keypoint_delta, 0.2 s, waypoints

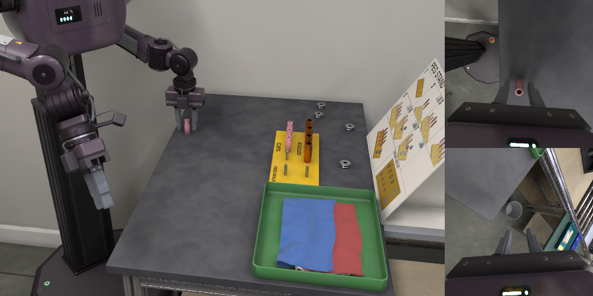R -236 601 811, 33 85 -42, 52 -53 -67, 31. L -114 745 1398, 1 100 0, 98 -1 -18, 37. Base. Camera 1604, 0 51 86, 100 1 0

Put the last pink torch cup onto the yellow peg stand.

R500500500 L500500500495500501504500499
